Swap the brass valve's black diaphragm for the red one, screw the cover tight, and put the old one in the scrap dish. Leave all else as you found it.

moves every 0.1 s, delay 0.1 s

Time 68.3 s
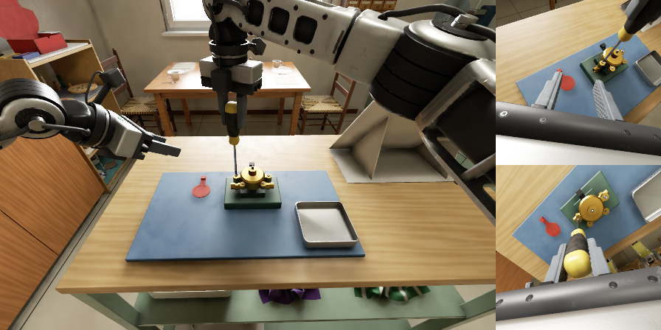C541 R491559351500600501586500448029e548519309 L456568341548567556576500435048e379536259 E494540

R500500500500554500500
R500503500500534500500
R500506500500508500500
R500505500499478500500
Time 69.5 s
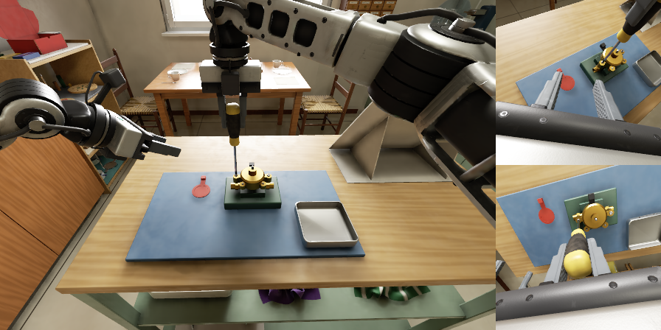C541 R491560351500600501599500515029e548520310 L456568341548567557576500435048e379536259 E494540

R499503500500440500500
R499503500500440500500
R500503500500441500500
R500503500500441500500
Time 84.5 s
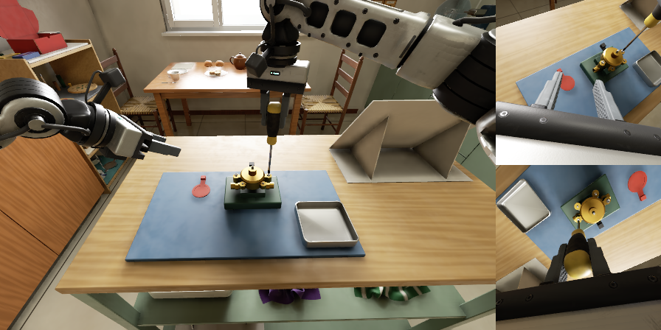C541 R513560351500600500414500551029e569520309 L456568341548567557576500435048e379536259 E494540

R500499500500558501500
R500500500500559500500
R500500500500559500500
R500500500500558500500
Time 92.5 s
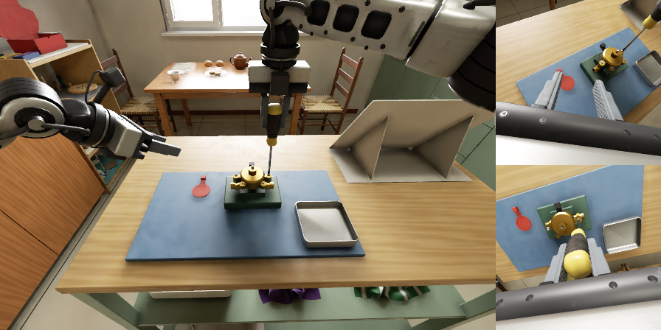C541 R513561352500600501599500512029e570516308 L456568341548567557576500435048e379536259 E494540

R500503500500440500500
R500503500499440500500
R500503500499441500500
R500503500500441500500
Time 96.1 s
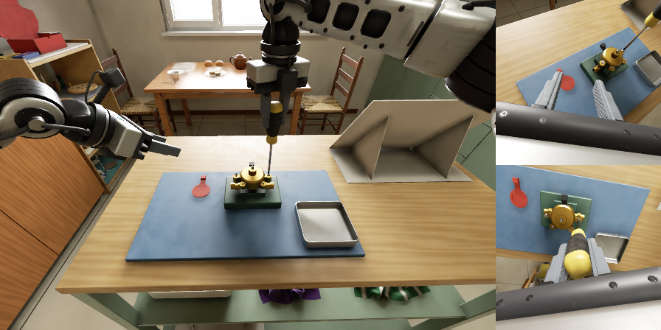C541 R513560352500600500595500530029e569516308 L456568341548567557576500435048e379536259 E494540

R500500500500559500500
R500500500500558500500
R500500499500558500500e500493498
R500500499500559500500
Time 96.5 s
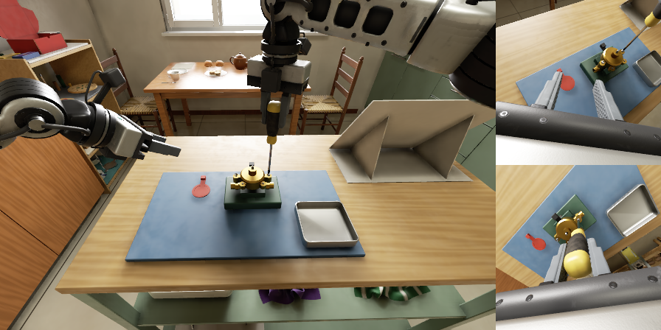C541 R513560352500600500578500437029e569514307 L456568341548567557576500435048e379536259 E494540

R500499500500555500500
R500503500500534500500
R500506500500508500500
R500505500500478500500
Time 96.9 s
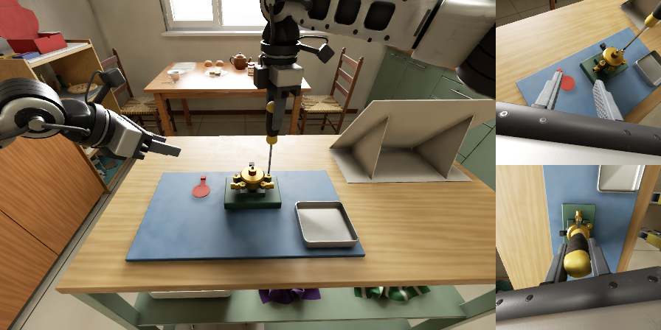C541 R513560352500600501526500404029e569513307 L456568341548567557576500435048e379536259 E494540

R500504500500454500500
R500503501499443500500
R500503501499441500500
R500503500500440500500
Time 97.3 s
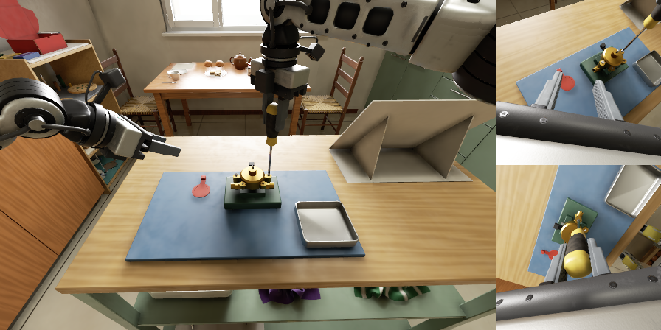C541 R513561352500600500580500440029e569515307 L456568341548567557576500435048e379536259 E494540

R500503500500440500500
R500503500500441500500
R500503500500441500500
R500503500500440500500
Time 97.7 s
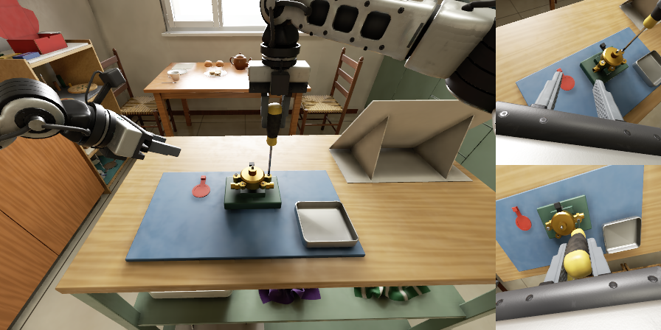C541 R513561352500600500599500512029e569517308 L456568341548567557576500435048e379536259 E494540

R500503500500440500500
R500503500500441500500
R500503500500441500500e500502501
R500503501500440500500
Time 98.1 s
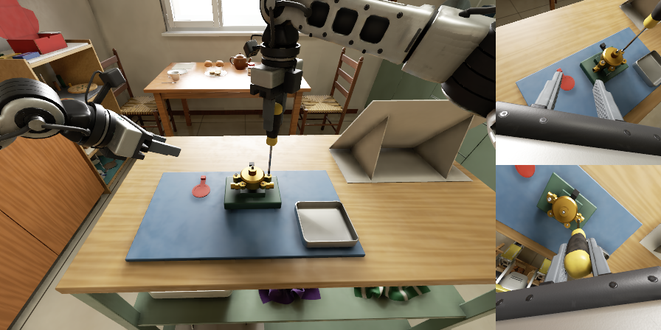C541 R513560352500600500545500590029e570518308 L456568341548567557576500435048e379536259 E494540

R500503501500440500500
R500503501500441500500
R500503500500441500500
R500503500500440500500
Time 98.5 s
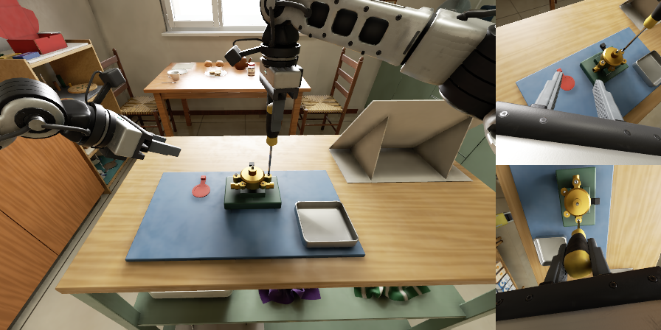C541 R513560352500600500460500591029e569520309 L456568341548567557576500435048e379536259 E494540

R500503500500440500500
R500503501499441500500
R500503501499441500500
R500503500500440500500
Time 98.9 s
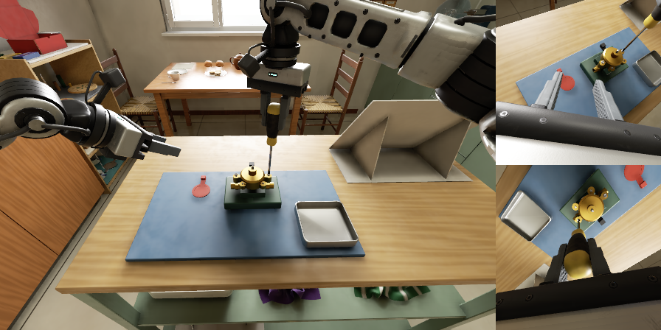C541 R513560352500600500407500537029e569521309 L456568341548567557576500435048e379536259 E494540

R500503500500444500500
R501503500500465500500
hold
R500503500499497500500
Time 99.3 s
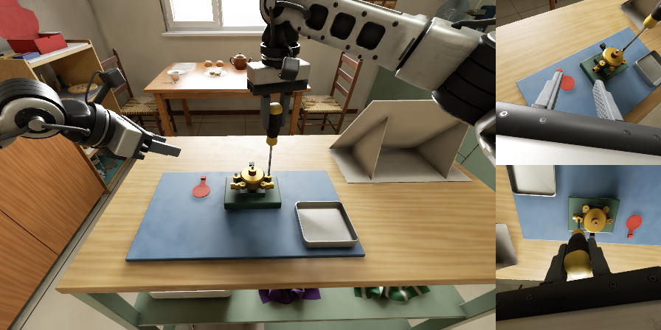C541 R513560352500600500406501466029e569521309 L456568341548567557576500435048e379536259 E494540

hold
R500503500
hold
R500500500
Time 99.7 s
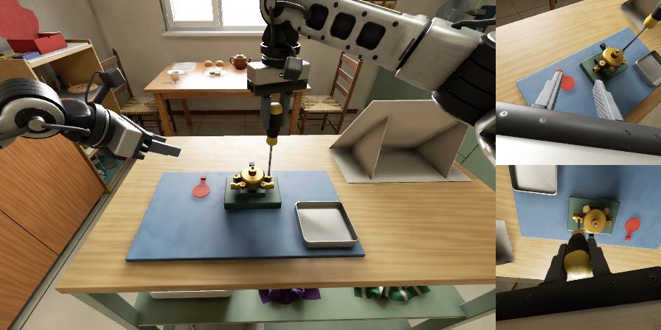C541 R513560352500600500407500464029e569522309 L456568341548567557576500435048e379536259 E494540

R500496500500504500500
R500496500500524500500
R500497500500546500500e501494498
R500499500500556500500
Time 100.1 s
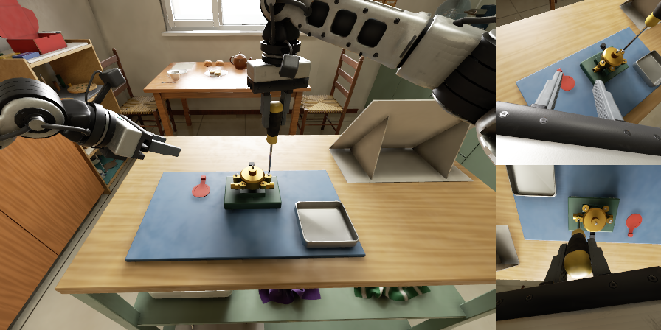C541 R513559351500600500401500488029e569520309 L456568341548567556576500435048e379536259 E494540

R500500500500558501500
R500500500500559501500
R500500500500559500500
R499499500500558500500
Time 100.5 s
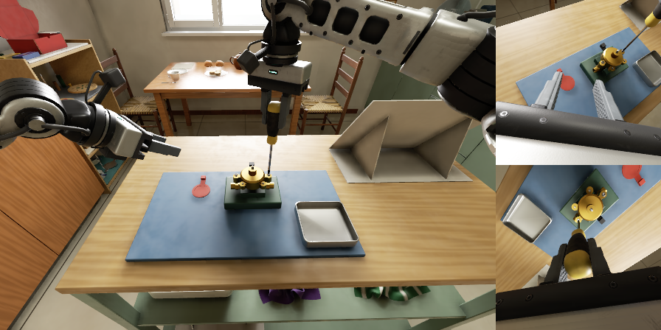C541 R513559351500600500420500560029e569519308 L456568341548567557576500435048e379536259 E494540

R499500500500558500500
R500500500500558500500
R500500500500558500500
R500499500500559500500
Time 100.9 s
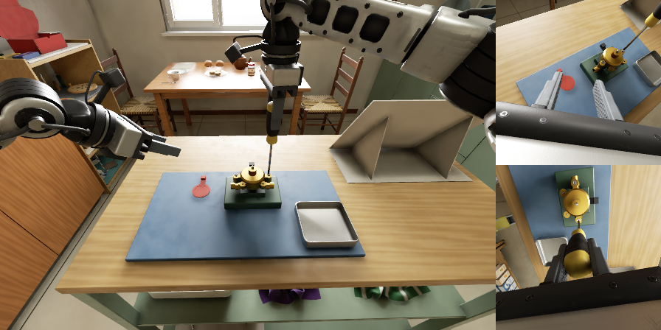C541 R513559352500600500495500600029e569519308 L456568341548567556576500435048e379536259 E494540

R500500500500559500500e501494498
R500500501500558500500
R500499500500558500500
R501500500500559500500
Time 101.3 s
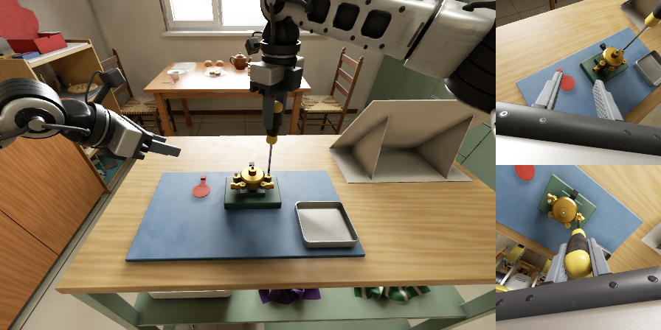C541 R513559352500600500580500559029e569516308 L456568341548567557576500435048e379536259 E494540

R501500500500559500500
R500499500500558500500
R500499500500558500500
R500500500500559500500
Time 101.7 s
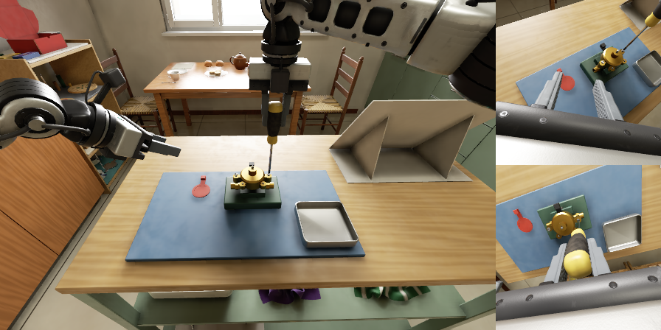C541 R513559352500600500599500487029e569515307 L456568341548567556576500435048e379536259 E494540

R500500500500559500500
R500500500500558500500e499492498
R500500500500554500500
R500503499500534500500
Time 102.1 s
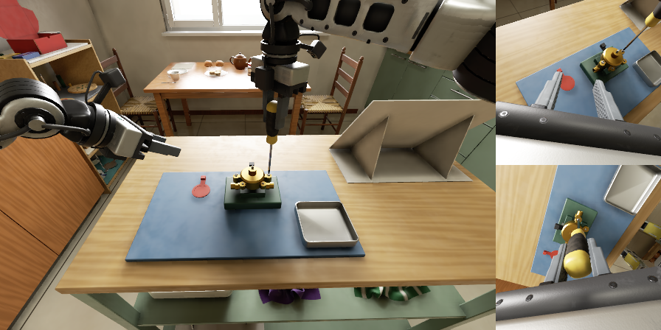C541 R513560352500600500553500415029e569513307 L456568341548567557576500435048e379536259 E494540

R500506500500508500500
R500505500500478500500
R500504500500454500500
R500503501500443500500
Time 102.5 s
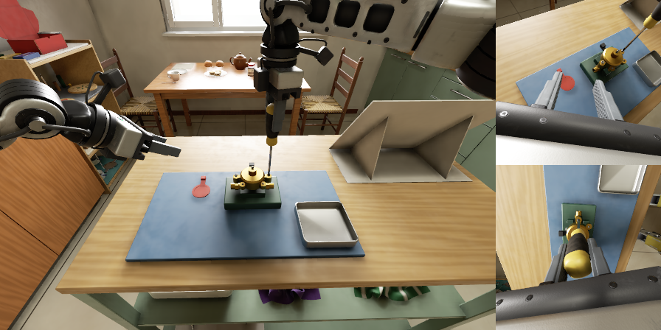C541 R513561352500600501547500412029e570514307 L456568341548567557576500435048e379536259 E494540

R500503501499441500500
R500503501500440500500
R500503500500440500500
R500503500500441500500
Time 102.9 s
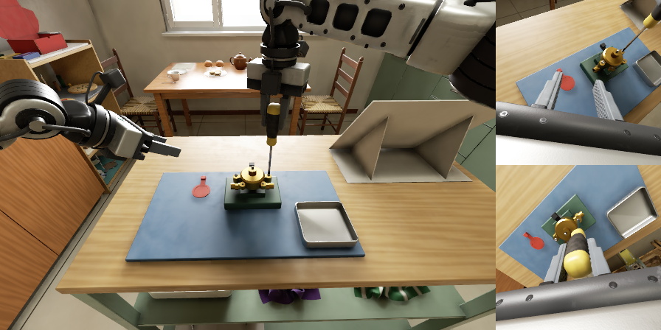C541 R513561352500600500595500469029e569515307 L456568341548567557576500435048e379536259 E494540

R500503500500441500500
R500503500500440500500
R500503500500440500500
R500503500500440500500
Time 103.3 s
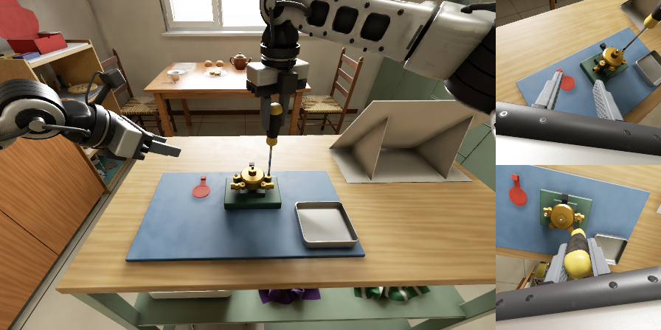C541 R513561352500600500578500562029e570518308 L456568341548567557576500435048e379536259 E494540

R500503500500440500500
R500503501499441500500
R500503501499441500500
R500503500500440501500
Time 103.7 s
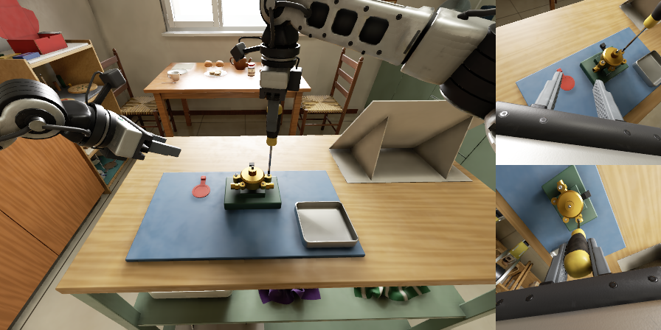C541 R513561352500600500502500600029e569519309 L456568341548567557576500435048e379536259 E494540

R501503500500440501500
R500503500500440500500e502501499
R500503500500441500500
R500503500500441500500
